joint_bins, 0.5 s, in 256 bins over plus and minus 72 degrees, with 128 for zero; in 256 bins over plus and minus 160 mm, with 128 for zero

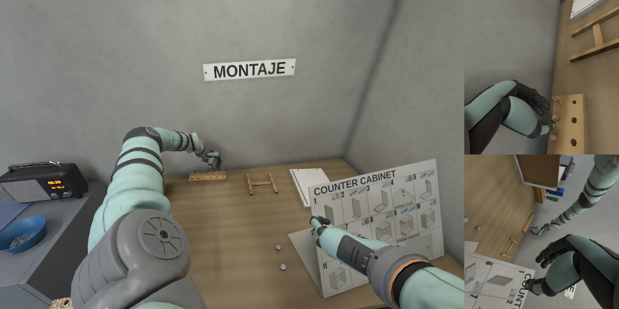R joints 73 24 -55 132 61 -85 10, 336 124 286, 77 29 -57, -35 94 1, 30, tips 12 17 105, 17 60 105, 3 60 106. L joints 48 91 -88 55 -30 33 121, 417 701 60, 0 0 -100, -99 -17 0, 16, tips 13 -25 104, 20 -54 105, 5 -54 105. Torso joints 321. Base. Head 53 31. Camera 75 75 591, 49 68 -55, 80 -60 -4

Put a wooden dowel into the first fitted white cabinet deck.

128 128 128 128 128 128 128 95 128 128 128 128 128 128 128 128 128 124 123 130 124 132 125 125 49 128 128 128 128 128 128 128 128 128 128 128 128 128 128 128
